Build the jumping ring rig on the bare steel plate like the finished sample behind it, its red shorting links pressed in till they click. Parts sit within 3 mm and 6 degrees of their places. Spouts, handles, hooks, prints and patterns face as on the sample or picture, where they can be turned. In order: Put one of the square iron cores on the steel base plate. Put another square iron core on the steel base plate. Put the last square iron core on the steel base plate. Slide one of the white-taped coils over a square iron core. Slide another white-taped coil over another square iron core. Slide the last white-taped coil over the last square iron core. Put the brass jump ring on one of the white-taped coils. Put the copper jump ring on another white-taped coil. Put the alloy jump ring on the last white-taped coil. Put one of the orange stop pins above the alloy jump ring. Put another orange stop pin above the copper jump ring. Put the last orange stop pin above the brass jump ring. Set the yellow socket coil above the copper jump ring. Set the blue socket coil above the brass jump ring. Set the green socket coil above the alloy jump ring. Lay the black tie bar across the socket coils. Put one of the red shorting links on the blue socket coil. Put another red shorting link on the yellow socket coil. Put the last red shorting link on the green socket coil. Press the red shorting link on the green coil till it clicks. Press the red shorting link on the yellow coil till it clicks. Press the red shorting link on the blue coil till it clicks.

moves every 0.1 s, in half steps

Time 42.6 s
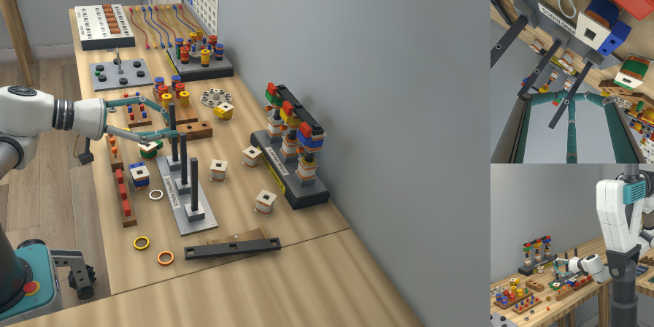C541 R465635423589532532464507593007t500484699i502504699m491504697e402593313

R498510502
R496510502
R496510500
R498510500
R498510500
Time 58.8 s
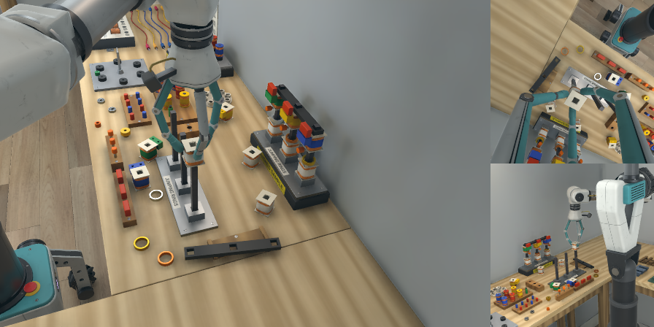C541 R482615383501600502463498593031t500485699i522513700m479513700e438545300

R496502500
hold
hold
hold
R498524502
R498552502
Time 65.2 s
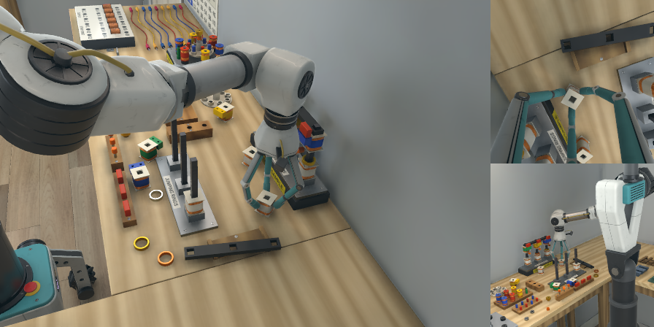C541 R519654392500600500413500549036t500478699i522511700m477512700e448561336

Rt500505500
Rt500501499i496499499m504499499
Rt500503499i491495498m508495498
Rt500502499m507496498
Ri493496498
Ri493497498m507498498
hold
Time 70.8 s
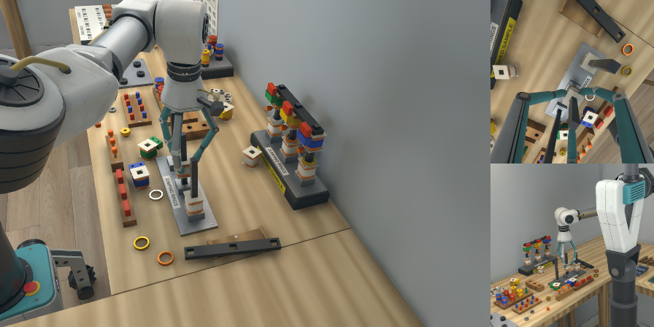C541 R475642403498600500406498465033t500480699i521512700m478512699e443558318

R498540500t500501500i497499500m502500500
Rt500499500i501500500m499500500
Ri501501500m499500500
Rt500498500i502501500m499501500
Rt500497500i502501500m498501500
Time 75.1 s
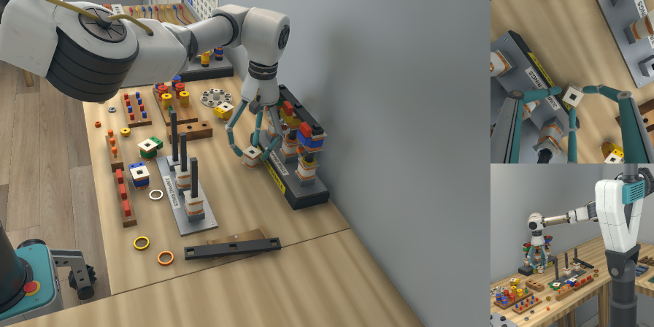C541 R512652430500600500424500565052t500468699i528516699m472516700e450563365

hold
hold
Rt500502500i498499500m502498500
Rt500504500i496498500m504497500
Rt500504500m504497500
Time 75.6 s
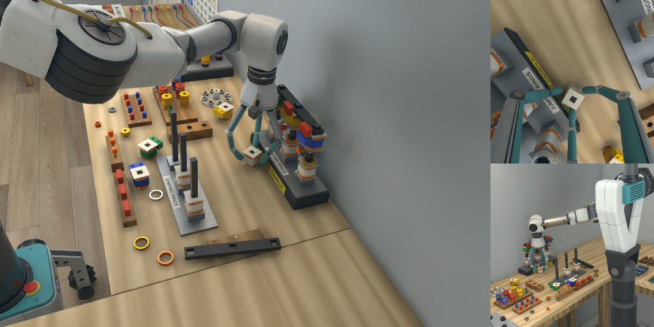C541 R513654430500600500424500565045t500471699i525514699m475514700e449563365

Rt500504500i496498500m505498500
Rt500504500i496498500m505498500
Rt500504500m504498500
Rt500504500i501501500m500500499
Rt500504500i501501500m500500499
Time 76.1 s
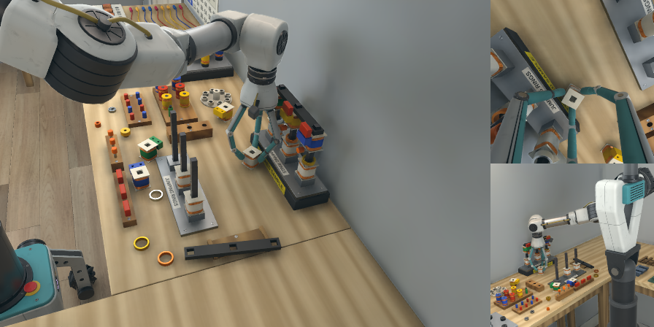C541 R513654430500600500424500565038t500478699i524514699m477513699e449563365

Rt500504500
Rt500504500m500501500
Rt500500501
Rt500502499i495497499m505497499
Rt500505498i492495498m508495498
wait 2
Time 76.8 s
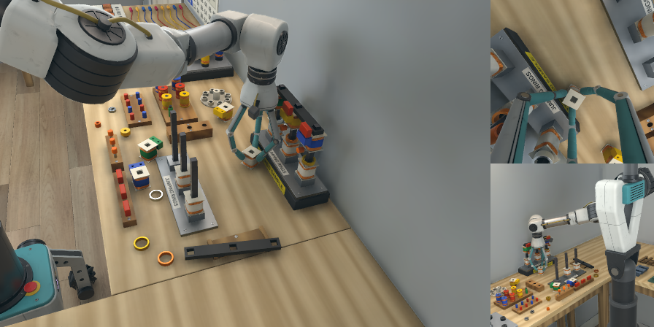C541 R513654430500600500424500565033t500481699i523512699m479512699e449563365

R484472500502494500500
R470448498502484500500
R450422492500472500500e514478432
R432412488500462500500e514476426
R422406488498456500500
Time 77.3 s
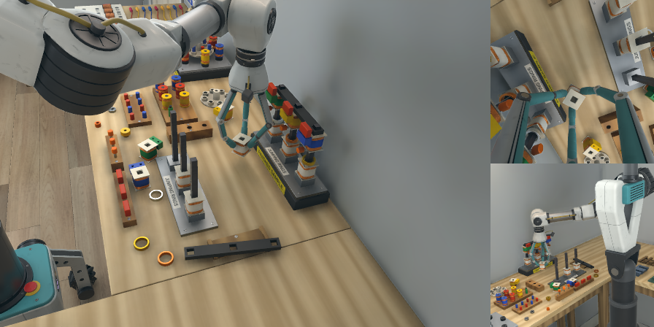C541 R504642429501600500414501551033t500481699i523512699m479512699e451561355

R416406488500452500500
R416406488500452502500
R416406488500452502500
R418406488498452502500
R416406490498452502500i492498498
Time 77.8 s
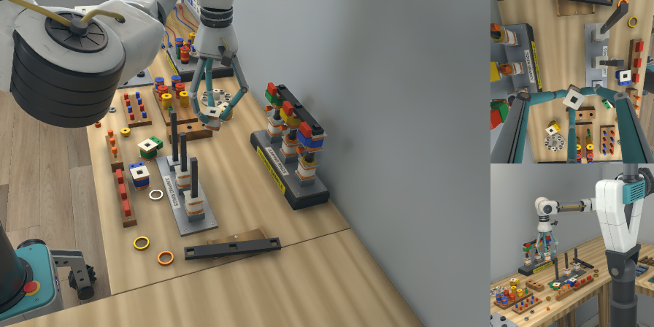C541 R487623426501600500402501518033t500482699i523512699m479512699e452556342

R414404488498456502500
R410404488500458500500
R414414488500458500500
R424434488500456502500i493496498m508498498
R446464492498456502500
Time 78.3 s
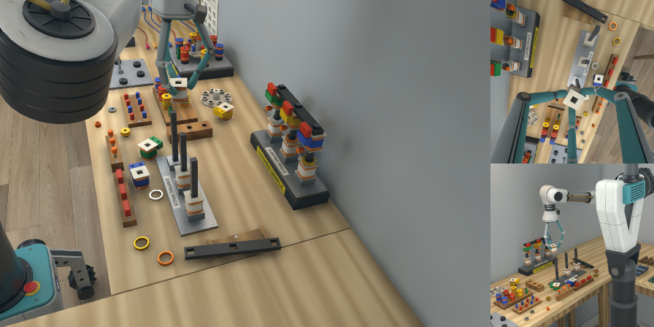C541 R470605424501600501401501486033t500482699i522513699m479512699e453549335

R468496496498458502500
R482526500498464502500
R492540502500470502500
R496534500
R498518502
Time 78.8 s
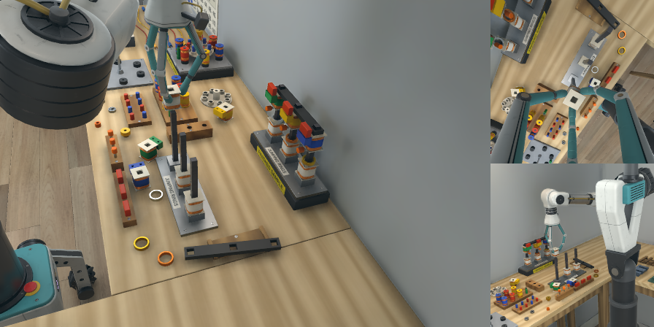C541 R467611423500600500407500464033t500482699i523512699m479512699e453550334

R498504500500498498500
hold
hold
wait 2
R498498502500500502500i492498498
R500504500500500504500
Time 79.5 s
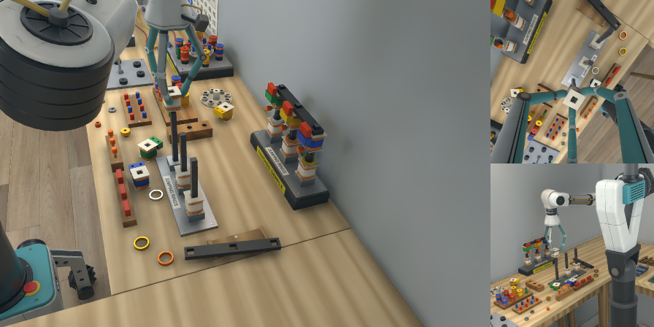C541 R467611423500600500407500463033t500482699i523513699m479512699e452551333

R502508500500500506500
R502510500
R500510500500500504500
R498510502t500502500
R496510500
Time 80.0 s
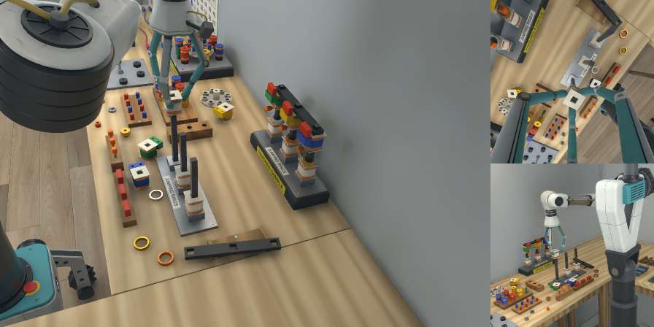C541 R468614423497600500407497463033t500482699i522513699m479512699e452551333

R496510500
R496508500
hold
R498500502
hold
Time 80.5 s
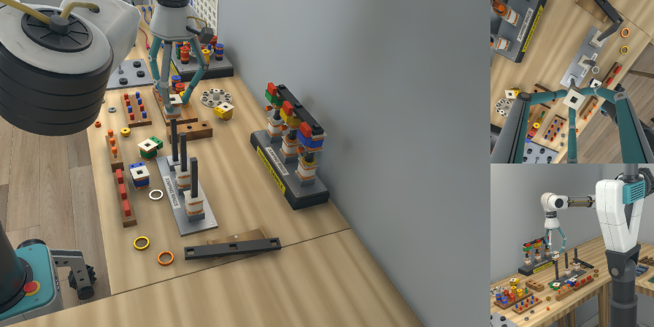C541 R468616423497600500407497463033t500481699i522513699m479512699e452552333

hold
hold
R498522500
R498552500
R496586500
R496602502
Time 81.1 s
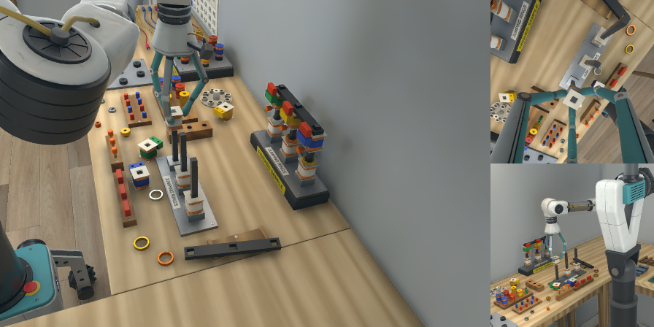C541 R468625423496600500407497463033t500482699i522513699m479512699e450555333

R496610502
R496610500
R496594500i493497498
R498572500i495498499m506498499
R498540500t500501500i498499500m502499500
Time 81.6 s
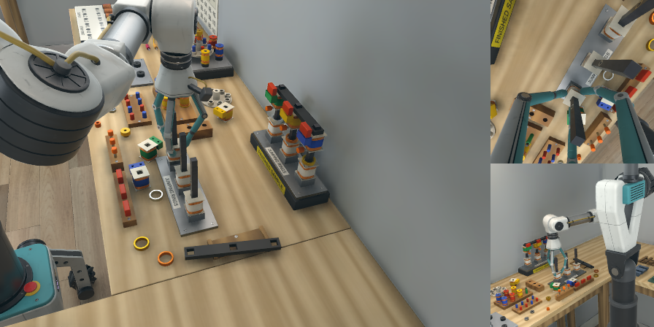C541 R468646423496600500407497463033t500482699i523513699m479512699e446563335

Rt500499500i500501500m499500500
Rt500498500i501501500m499501500
Rt500498500i502501500m499501500
Rt500497500i502501500m498501500
Rt500493500i505503500m495503500
Rt500490500m495503500
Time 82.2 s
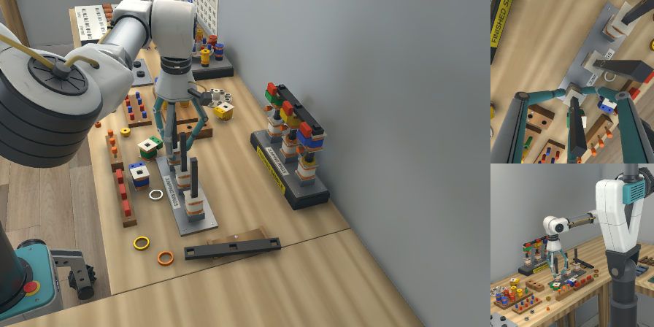C541 R468647423497600500407497463042t500476699i526515699m475514699e446564335

Ri502501500m498502500
Ri499499500
hold
hold
R498480502
R498458502
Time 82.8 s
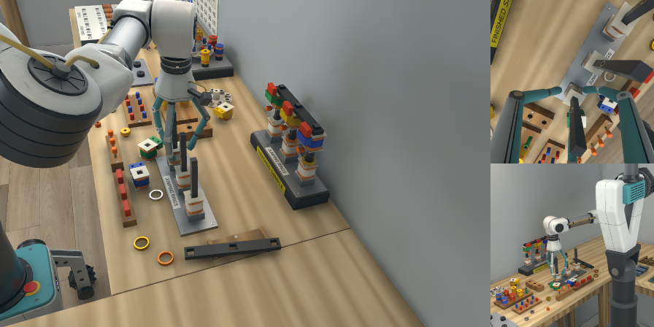C541 R468647423497600500407497463050t500469699i527515699m473516699e446564335

R498426502500502498500
R496404498
R496384496
R494378486
R490392458500502500500
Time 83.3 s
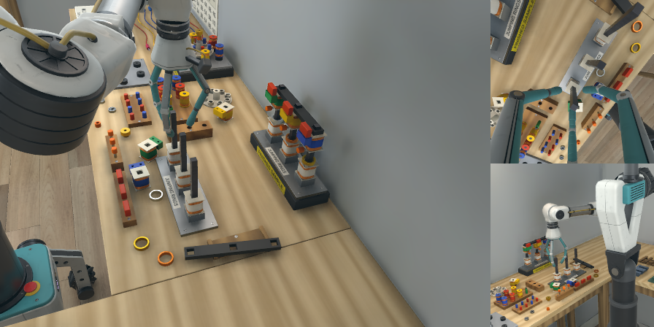C541 R468627422498600501407498464050t500469699i527515699m473516699e449557332

R484416424
R478452394498502500500
R476480378498502500500
R474504374
R476514374
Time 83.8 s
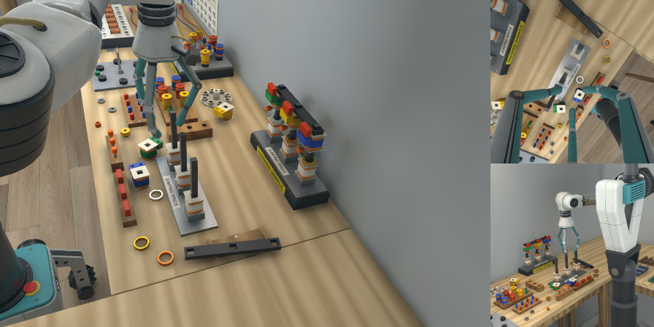C541 R464617401499600501406499465050t500469699i527515699m473516699e444548312

R474522374500502500500
R476528376500502498500
R476542382
R478558392
R480582412498502500500
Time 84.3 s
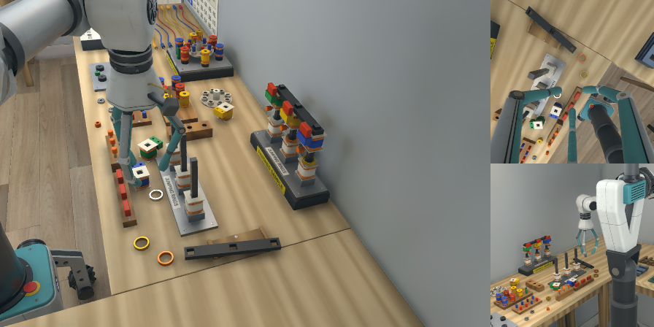C541 R460625375499600501406500466050t500469699i527515699m473516699e430538289

R486600432498502498500t500502500i497499500m502498500
R490614458
R492616478t500505499i493496498m507496498
R494598492t500503500i498499500m503499500
R496572498t500503499i496497499m504498499e502524510
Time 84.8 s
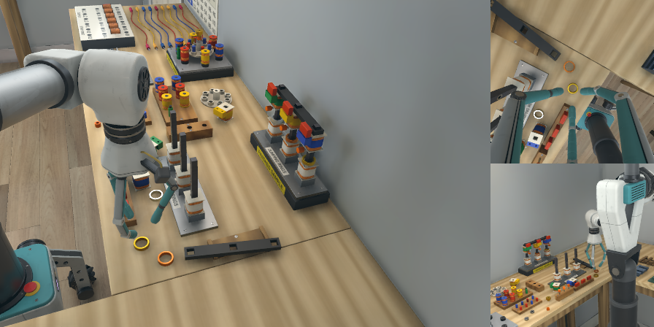C541 R458648365500600500406500467039t500473699i522513698m478513698e426542287

R498540500t500500501i501501501m499501501
hold
hold
hold
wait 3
R498514502500502500500
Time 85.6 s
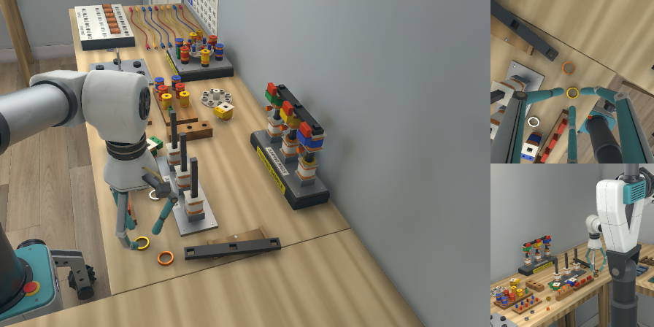C541 R458653365500600500406500467040t500473700i523513699m477513699e426544288

R498528500
R496538500
R498532502
R496522502
hold
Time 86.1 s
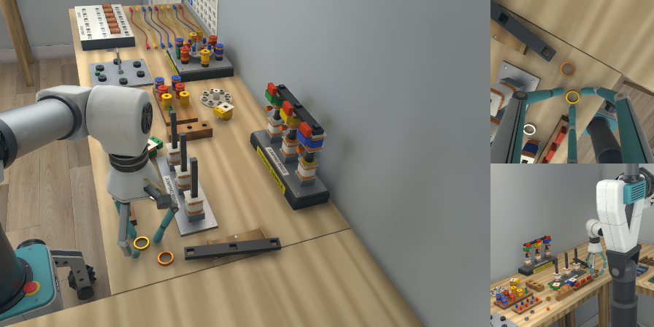C541 R458659365500600500405500468040t500474700i523514699m477514699e427547289

hold
Rt500503500i498498500m502498500
Rt500505500i496497500m503497500
hold
Rt500505500i496498500m503498500
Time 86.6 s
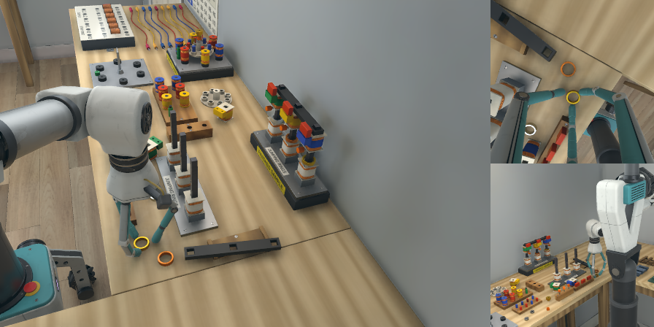C541 R458659365500600500405500468033t500477700i519511699m480511699e426547289

R496502500t500505500i497498500m504498500
Rt500505500i497498500
Rt500505500i497498500m504498500
Rt500505500i501500500m500501500
Rt500502499i498499499m502499499
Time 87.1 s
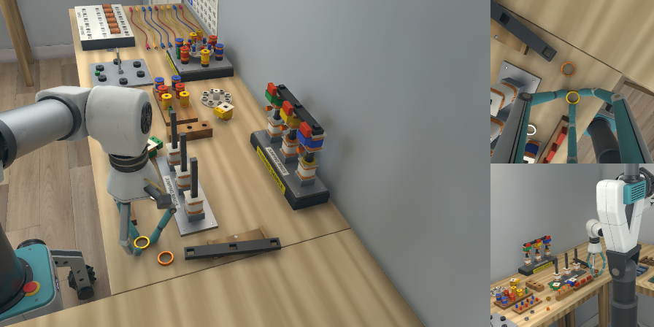C541 R458659365501600500405501468028t500482700i519511699m482511699e426547289

Rt500505498i492496498m507496498
Rt500508497i488493496m511493496
Ri489494497m511494497
hold
hold
R498478500
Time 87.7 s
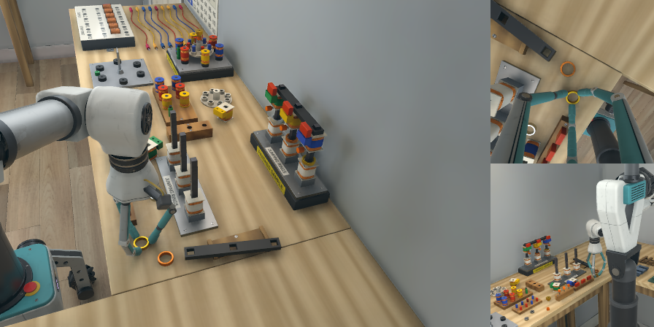C541 R458660365500600500405500468025t500483699i517510699m483509699e426547289

R498452500
R500416502
R500392504
R512380514
R526380526500502500500
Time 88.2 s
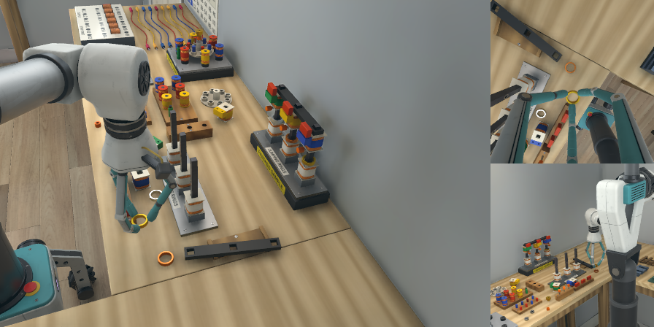C541 R460641366501600500405501468025t500483699i517510699m483510699e426540286

R544388540500504500500
R556396550500506500500
R566406558
R572412562500504500500
R574418564498504500500
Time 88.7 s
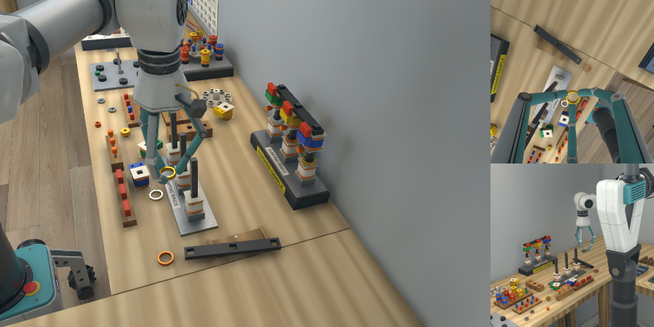C541 R473620377500600501404501471025t500483699i517510699m483510699e433539293

R572428562498506500500
R552464546500506500500i489496497m511496497
R528500528500506500500
R508516510
R500512504500502498500
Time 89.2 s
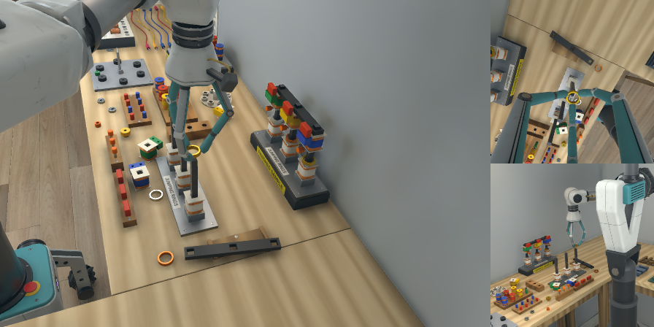C541 R482616385500600500403500475025t500484699i517511699m483510699e441542303

hold
hold
Rt500505499i489494497
R496498500
hold
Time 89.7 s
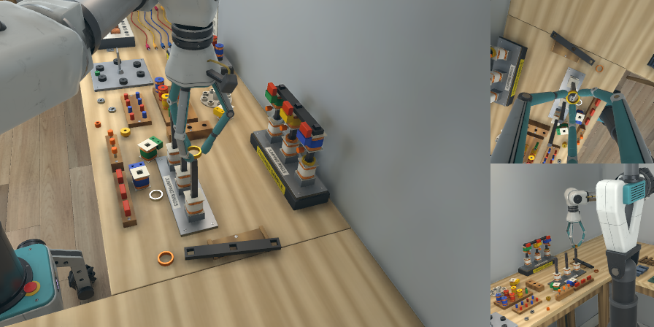C541 R482616385501600500403501475025t500483699i517510699m483510699e441543303

hold
R498506500
R498518498500500502500
R498532498e498504500
R498546500e498508502
R498562502
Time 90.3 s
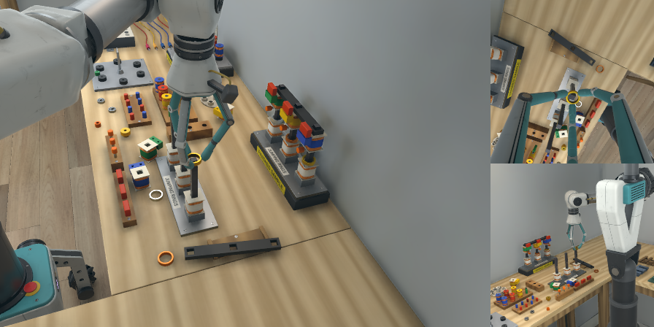C541 R482621384499600500403500475025t500483699i517510699m483510699e440544303

R498578502
R496588500
R498586500
R496572500i489495496m512495496
R496554502t500504499i492496497m509496497
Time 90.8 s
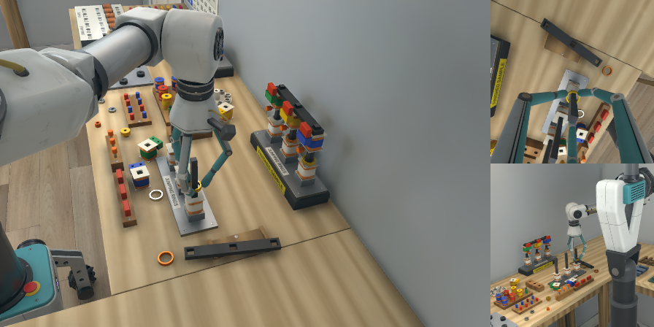C541 R482639384499600500403499475025t500483699i517510699m483510699e439550305

R498528502t500501499i497499499m503499499
Rt500499500i501500500m499500500
Rt500499500i501501500m499501500
Rt500498500i501501500m498501500
Rt500498500i502501500m498501500
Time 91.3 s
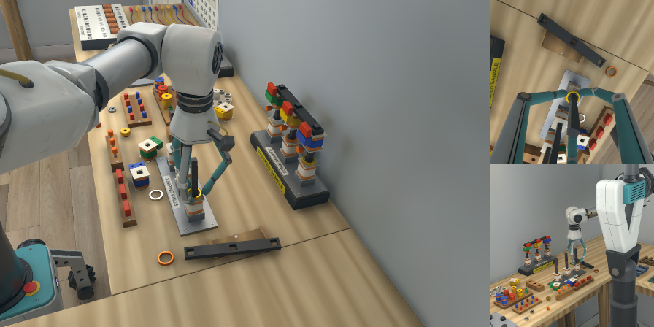C541 R482643384500600500403500475029t500481699i519511699m481511699e439552306

Rt500493500i505502500m495503500
Ri504502500m497502500
hold
Rt500498500
hold
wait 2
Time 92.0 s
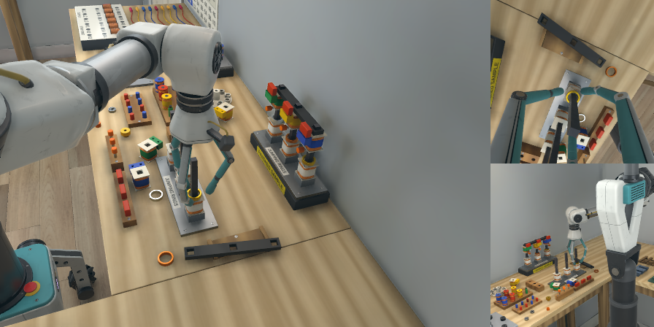C541 R482643384500600500403500475041t500473699i523513699m477514699e439552306

R498476500500498500500
R498450500500492500500
R498414502500482500500
R496394500500472500500
R494388496500462500500
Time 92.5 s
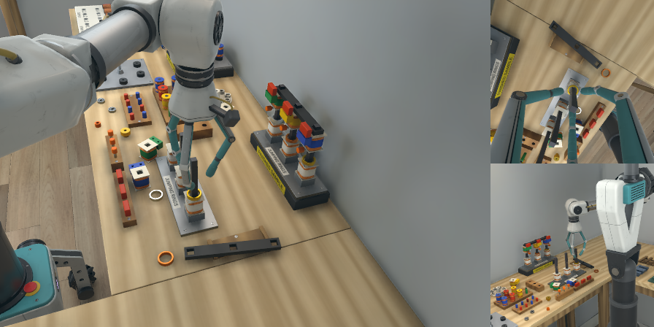C541 R482629384500600500407500464041t500473699i523513699m477514699e440547304

R490398488500458500500
R484426472500456500500
R478458454500456500500
R470496434500456500500
R464526420500458500500
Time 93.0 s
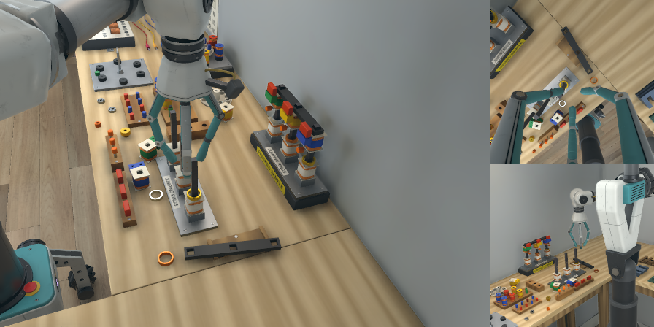C541 R478618376500600501423500436041t500473699i523513699m477514699e437538296

R462554414498458500500
R462572420498458500500
R466590432500464500500
R474600444500474500500
R480610458
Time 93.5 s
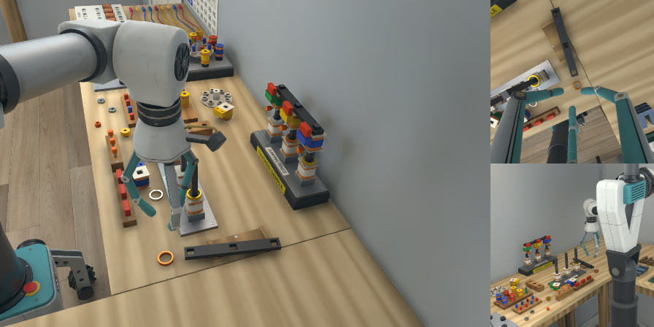C541 R472636360500600500442500419041t500473699i523513699m477514699e427535286

R486610472
R490594486
R494570494
R496538500
hold
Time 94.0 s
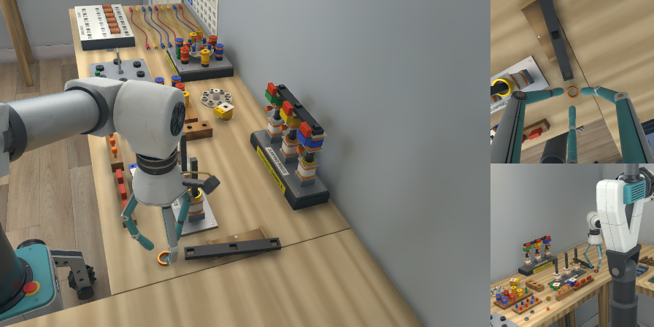C541 R471653357500600500443500418041t500473699i523513699m477514699e427541287

hold
hold
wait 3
R498514502
R498530502
R498540502500498500500
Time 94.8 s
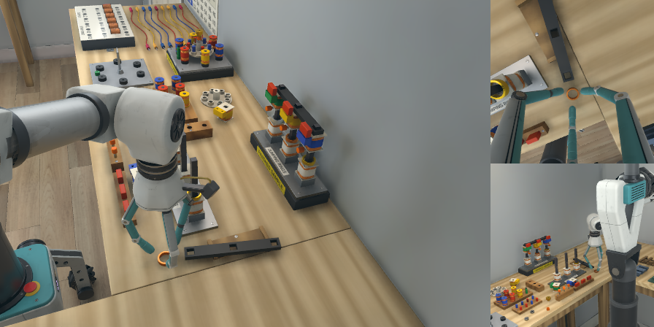C541 R471656358500600500442500418041t500473699i523513699m477514699e427542288

R498534502
R498520500
hold
hold
Rt500502501i499499501m501499501
Rt500504501i497498501m503498501
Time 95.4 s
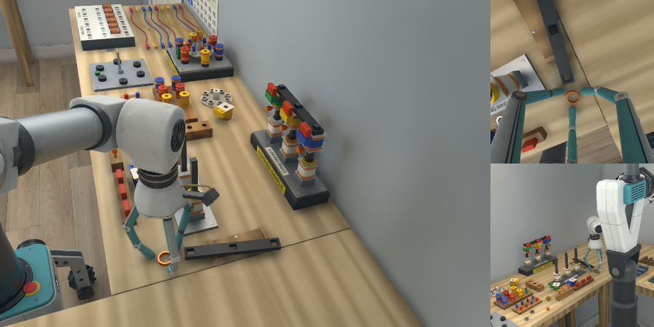C541 R471659358500600500443500418041t500473699i523514699m477514699e427545289

Rt500504500
Rt500506500i495497500m505497500
Rt500506500i495497500m505497500
Rt500505500i495497500m505497500
Rt500506500i495497500m505497500
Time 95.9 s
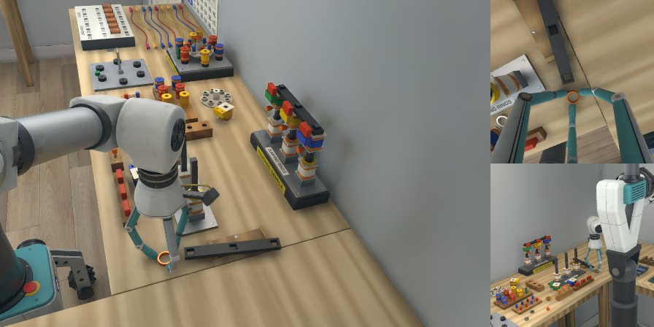C541 R471659357500600500443500418029t500482700i519511700m481511700e427545289

Rt500502500i495497500m501499500
Rt500504498i495497498m505497498
Rt500507497i490494496m510493496
Rt500509497i489494496m512493496
Rt500508498m511494497
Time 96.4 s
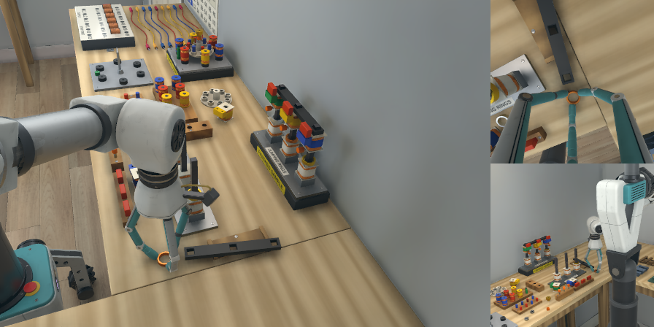C541 R471659357500600500443500418025t500484699i517510699m482510699e427545289

hold
hold
R496478502t500507498
R496450502
R498410502500502500500
R498382502500504500500
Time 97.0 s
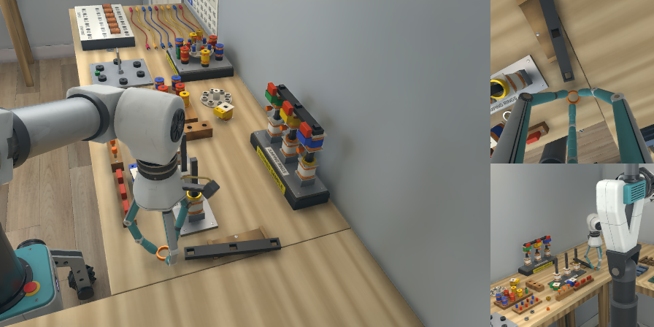C541 R471653358500600500443500418025t500484699i517510699m483510699e427541287

R498370516
R500370532500504500500
R502384562500504500500e522482514
R504398586e540504538
R506418608500504500500e554522558
